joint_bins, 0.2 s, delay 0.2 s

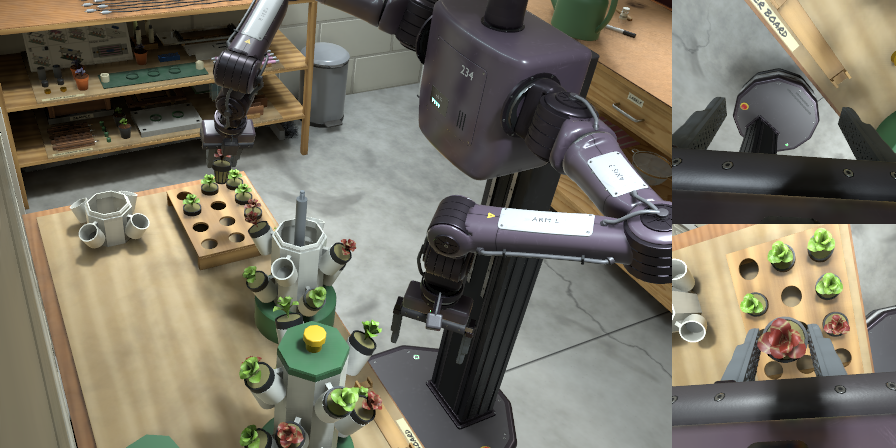R joints 107 44 -126 99 -80 -5 61, 485 -335 215, 3 -35 -94, -98 15 -9, 44. L joints 96 80 -113 130 -76 -10 3, 324 304 188, 0 0 -100, 69 -72 0, 110. Torso joints 844. Base. Camera 926 983 1138, -39 -68 -62, -89 44 8

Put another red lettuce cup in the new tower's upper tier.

144 118 126 152 134 141 167 89 128 128 128 128 128 128 128 254 127 128 128 128
